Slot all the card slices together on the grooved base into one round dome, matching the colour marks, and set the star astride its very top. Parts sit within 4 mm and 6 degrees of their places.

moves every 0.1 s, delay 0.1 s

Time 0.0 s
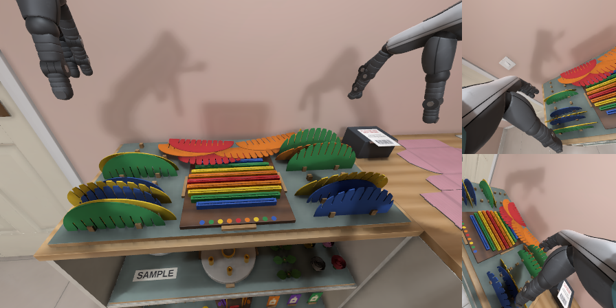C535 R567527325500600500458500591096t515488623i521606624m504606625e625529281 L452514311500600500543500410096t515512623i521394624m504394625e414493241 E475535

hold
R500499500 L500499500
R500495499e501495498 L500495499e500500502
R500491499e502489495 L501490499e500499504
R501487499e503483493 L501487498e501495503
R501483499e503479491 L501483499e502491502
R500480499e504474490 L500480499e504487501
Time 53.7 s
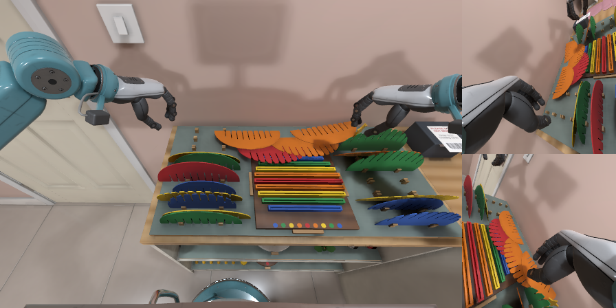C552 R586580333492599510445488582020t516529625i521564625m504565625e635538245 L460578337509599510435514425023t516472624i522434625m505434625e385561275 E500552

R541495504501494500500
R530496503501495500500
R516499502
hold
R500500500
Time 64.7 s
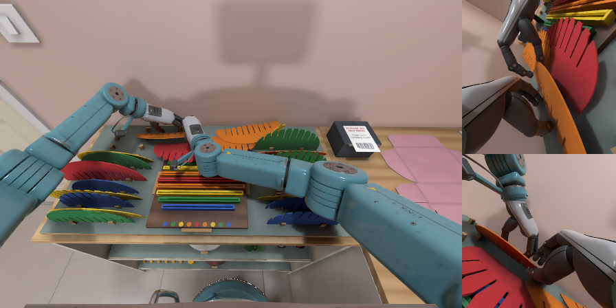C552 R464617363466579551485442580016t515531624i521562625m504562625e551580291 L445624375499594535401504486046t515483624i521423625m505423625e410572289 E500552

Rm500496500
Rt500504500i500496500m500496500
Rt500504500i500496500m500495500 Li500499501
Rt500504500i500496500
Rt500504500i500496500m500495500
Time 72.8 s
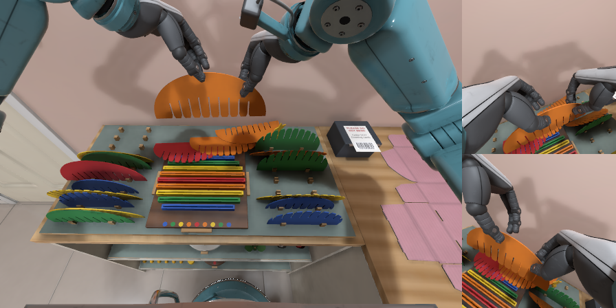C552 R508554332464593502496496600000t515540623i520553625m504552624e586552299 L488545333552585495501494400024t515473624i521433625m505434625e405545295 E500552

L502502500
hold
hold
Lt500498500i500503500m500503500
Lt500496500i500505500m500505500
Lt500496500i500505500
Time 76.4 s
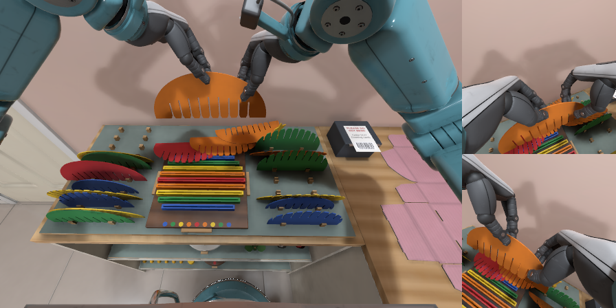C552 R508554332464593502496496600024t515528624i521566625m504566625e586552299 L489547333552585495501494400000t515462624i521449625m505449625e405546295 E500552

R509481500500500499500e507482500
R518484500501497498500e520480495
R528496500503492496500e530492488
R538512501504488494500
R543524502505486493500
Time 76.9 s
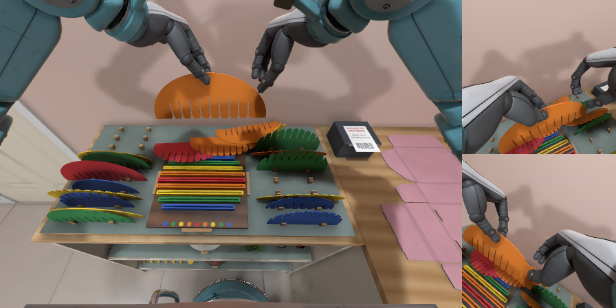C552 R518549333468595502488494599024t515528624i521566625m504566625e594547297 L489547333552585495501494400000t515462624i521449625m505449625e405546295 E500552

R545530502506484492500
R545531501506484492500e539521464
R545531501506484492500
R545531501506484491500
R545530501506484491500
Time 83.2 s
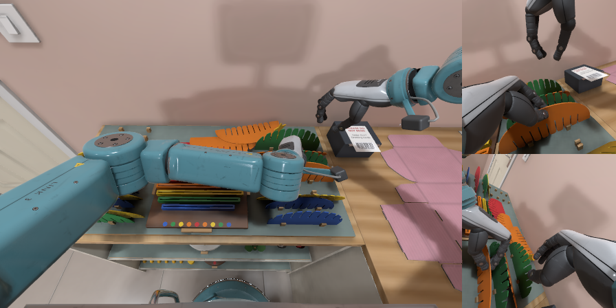C552 R561578334491599511437486577023t515528624i521566625m504566625e628557261 L548603322550586513504512401000t516461624i522449626m503448625e452568298 E500552

Rt500501500i501500500m499500500 Lt500501500i500498500m500498500
Rt501505499i500498500m500499500 Lt500501500i500498500m500498500
Rt500499500i500501500m500501500 Lt500502500i500497500m500497500
Rt500503500i500498500m500498500 Lt500506500i500493500m500493500
Rt501505499i500496499m500497499 Lt500509500i500488500m500489500
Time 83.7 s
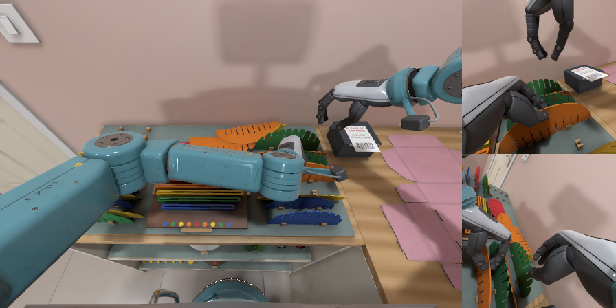C552 R561578334491599511437486577015t515533624i521564625m504563625e628557261 L548603322550586513504512401002t516463624i522446626m503446625e452568298 E500552

Rt501509498i500494499m500496499 Lt500507500i499491500
Rt500499500i500501500m500501500 Lt500503500m501495500
Rt499495501i500502501m500502501
Rm500502501
hold
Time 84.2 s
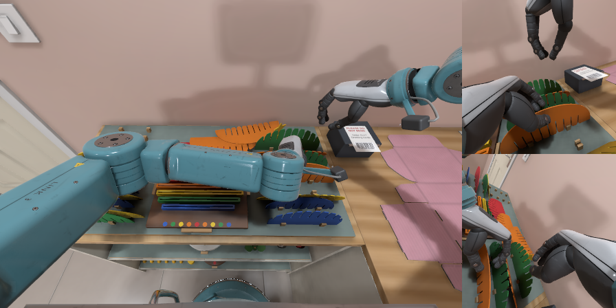C552 R561578334491599511437486577011t515535623i521562625m504562625e628557261 L548603322550586513504512401020t516471624i521436626m504436625e452568298 E500552

hold
L499498499
L493487498e494492505
R499501501 L486475497e487485508
R491505508501498499500 L479465496
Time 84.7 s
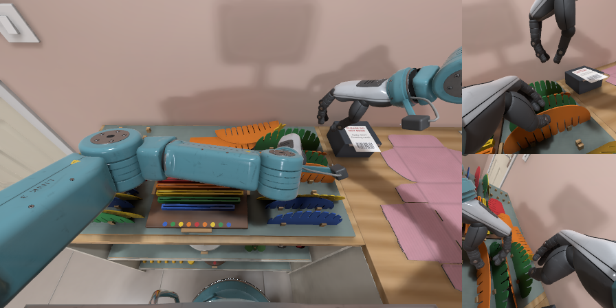C552 R561578334491599511437486577015t515532624i521562625m504562625e627557261 L546599321550586513504513401020t516471624i521436626m504436625e451567298 E500552

R483511517502496499500 L475460494
R475516525502495498500 L471460495500501501500
R470520530503494497500 L467462497500502502500e471478507
R467521532504493496500 L462465500500504503500e464476505
R467521533504493497500 L458469502501505504500e458479501
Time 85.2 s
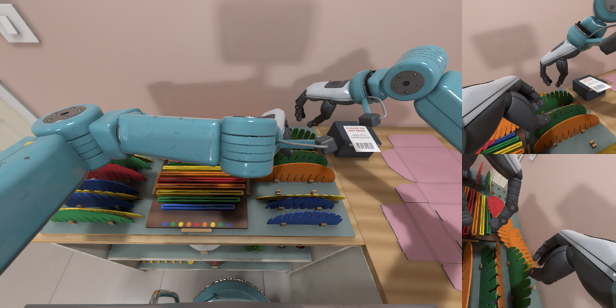C552 R550586346494599514431486571015t515532624i521562625m504562625e619563271 L531579319549586512502513401020t516471624i521436626m504436625e440557302 E500552

R468520533504493497500 L454475505502507505500e453482496
R468521532504493497500 L451479507502508506500e448483491
R467521532504494497500 L449482508502508506500e446484485
R467520532504494497500 L449484508502508507500
R468520533504493497500 L449486509502509507500
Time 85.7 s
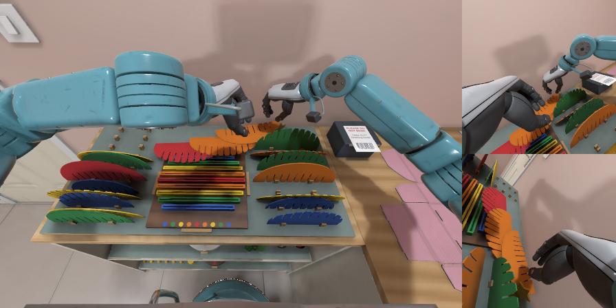C552 R533597363497598519421486560015t515532624i521562625m504562625e601569286 L506567322542590510487516402020t516471624i521436626m504436625e414547299 E500552

R469521532504493497500 L448487509502509507500
R470522531504494497500 L447490509502509507500
R473524527504495497500 L447494509503509507500
R483524518503497499500 L447498509503509506500
R492523508 L447502509502509507500e465494460
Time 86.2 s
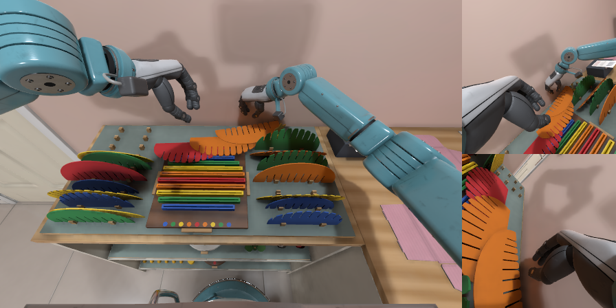C552 R517609379500597525414488550015t515532624i521562625m504562625e578568296 L477562326532594508469518407020t516471624i521436626m504436625e388543283 E500552

R498515502501500500500 L448506509502509507500
L448509508503509507500
L448513508503508507500
R501500500500500500500 L449516508502508507500
L450518509502509507500
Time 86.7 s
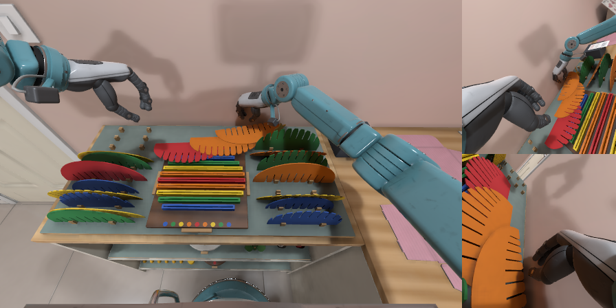C552 R516614380500597526414487550015t515532624i521562625m504562625e574570296 L449566331522597508453518414020t516471624i521436626m504436625e373541263 E500552

L450518509503509507500
L449518508503509507500
L451518507502508507500
L460515506502507505500
L470511505502505504500
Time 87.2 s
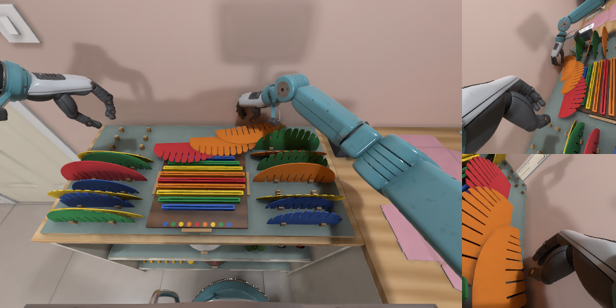C552 R516614380500597526414487550015t515532624i521562625m504562625e574570296 L422576335512599509438515423020t516471624i521436626m504436625e369542251 E500552

L484506503501503503500
L495502501
L500500500
hold
hold
hold
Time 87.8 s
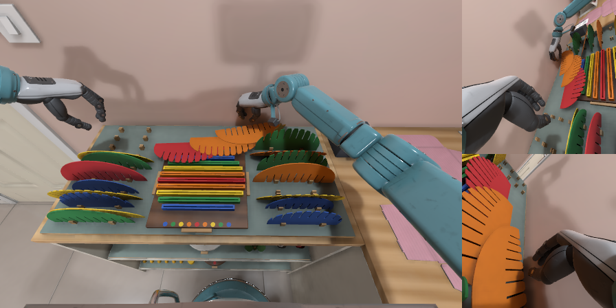C552 R516614380500597526414487550015t515532624i521562625m504562625e574570296 L416578336509599510435514425020t516471624i521436626m504436625e368542249 E500552

L501500500
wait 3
Rt504501500i500505501m500501500
Rt527512497i502526501m500512504
Rt546530485i504554492m499544504
Rt547547469i505566479m500572490
Rt524556457i504553474m500572480
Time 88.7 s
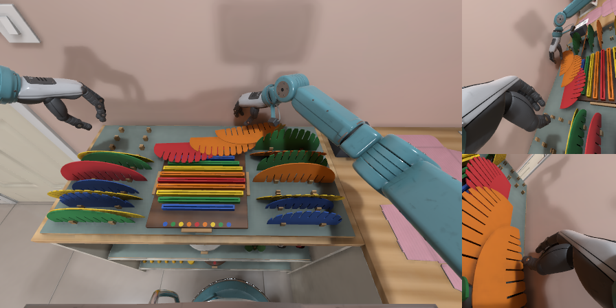C552 R516614380500597525414487549027t549548619i523599625m505582631e574570296 L416578336509599510435514425020t516471624i521436626m504436625e368542249 E500552

Rt496549461m498560473
Rt488529476m494545473
Rt492511491i499500501m495525484
Rt497494505i494478518m489500500
Rt494478512i490446528m487456508
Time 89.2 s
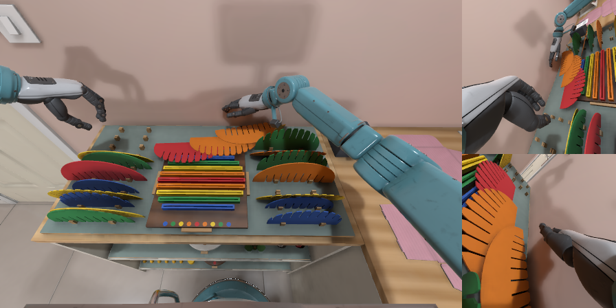C552 R517615379501597525412489547019t558602575i528640601m519632618e574571296 L416578336509599510435514425020t516471624i521436626m504436625e368542249 E500552

Rt483464513i489421524m486421484
Rt471454502i491427509m489422457
Rt472463495i498454498m498452450
Rt481475494i500485497
Ri500496499
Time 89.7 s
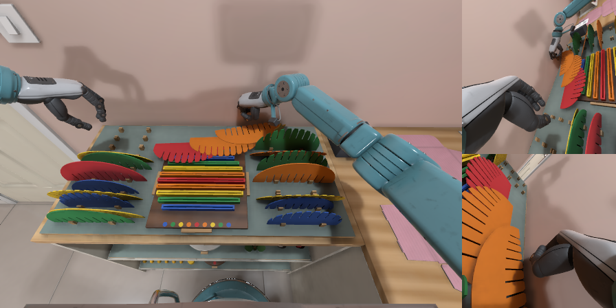C552 R516614380500597526414487549000t530553585i517551625m505545581e574570296 L416578336509599510435514425020t516471624i521436626m504436625e368542249 E500552

Rm501499496
Rt496497498i500496499
Rt498498499i500498499
Ri500498499
Rt499499499
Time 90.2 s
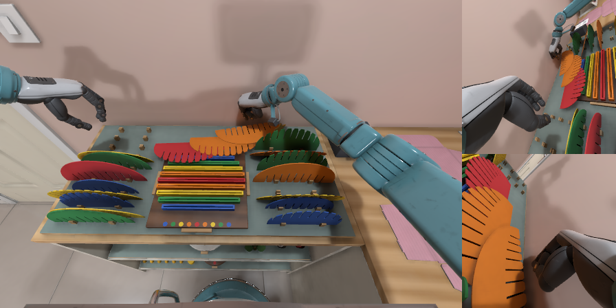C552 R516614380500597526414487550000t522544581i517548624m506543574e574570296 L416578336509599510435514425020t516471624i521436626m504436625e368542249 E500552

Ri500502501
Ri500502501
Ri500502501
hold
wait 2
R500507500
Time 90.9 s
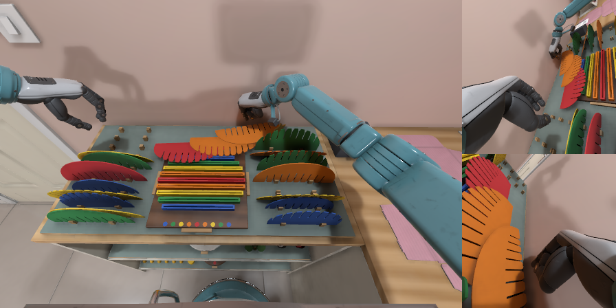C552 R516614380500597526414487550000t521544580i518548625m506543574e574570296 L416578336509599510435514425020t516471624i521436626m504436625e368542249 E500552

R500514500
R500517500
R501515500
R501512500
R500508501
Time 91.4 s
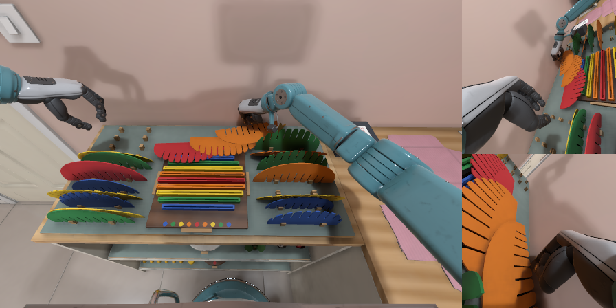C552 R517621380500597526414487550000t521544580i518548625m506543574e573572295 L416578336509599510435514425020t516471624i521436626m504436625e368542249 E500552

R500506501
R500506501
hold
hold
hold
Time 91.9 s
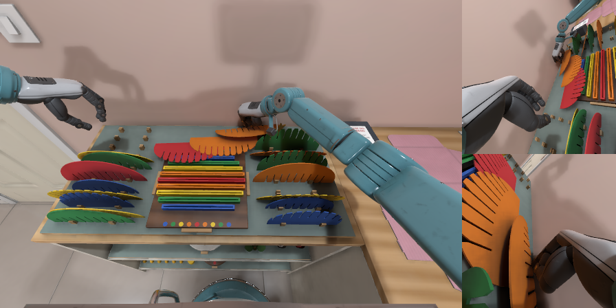C552 R517623381500597526414487550000t521544580i518548625m506543574e571573295 L416578336509599510435514425020t516471624i521436626m504436625e368542249 E500552

Ri499500500
hold
hold
hold
R500501500
